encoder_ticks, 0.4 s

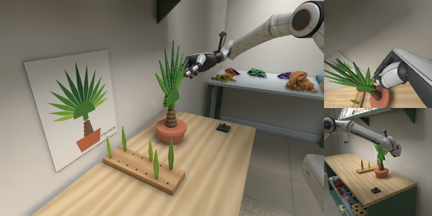R joints 60 49 65 43 94 -61, 624 -424 1098, 35 84 -41, 90 -42 -8, 0, tips 21 57 176, 23 76 178, 9 64 90, -15 60 80, -31 59 73. Torso joints 539. Base. Camera 490 480 1315, 24 -88 -40, -96 -26 -1
2726,2608,2785,2538,3113,1354,0,21,57,176,23,76,178,9,64,90,-15,60,80,-31,59,73,539,0,0,2048

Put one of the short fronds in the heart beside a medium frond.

2721,2604,2801,2547,3102,1349,0,23,73,171,26,60,172,9,63,90,-15,61,80,-30,59,73,539,0,0,2048
